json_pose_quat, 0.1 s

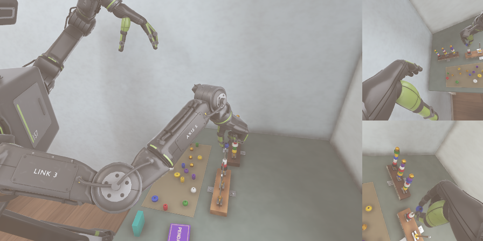R 662 -111 154, -6 16 -99, 98 17 -4, 5, tips 15 32 125, 16 60 126, 6 44 70, -10 40 62, -21 39 56. L 425 142 438, 0 0 -100, -100 0 0, 96, tips 15 12 123, 21 -106 124, 4 -106 125, -13 -107 122, -28 -104 102. Base. Camera 393 -632 544, 19 86 -47, 97 -24 -4
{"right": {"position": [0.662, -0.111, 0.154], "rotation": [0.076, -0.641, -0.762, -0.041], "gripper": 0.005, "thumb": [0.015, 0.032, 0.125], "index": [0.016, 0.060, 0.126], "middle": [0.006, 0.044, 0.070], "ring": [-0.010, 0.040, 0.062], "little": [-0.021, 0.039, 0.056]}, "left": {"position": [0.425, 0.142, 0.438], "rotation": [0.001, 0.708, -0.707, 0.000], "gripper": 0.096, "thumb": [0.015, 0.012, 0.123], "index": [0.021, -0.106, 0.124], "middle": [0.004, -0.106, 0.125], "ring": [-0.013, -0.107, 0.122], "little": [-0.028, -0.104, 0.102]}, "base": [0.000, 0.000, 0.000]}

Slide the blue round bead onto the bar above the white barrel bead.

{"right": {"position": [0.661, -0.111, 0.146], "rotation": [0.075, -0.642, -0.762, -0.041], "gripper": 0.001, "thumb": [0.017, 0.036, 0.124], "index": [0.016, 0.056, 0.125]}}
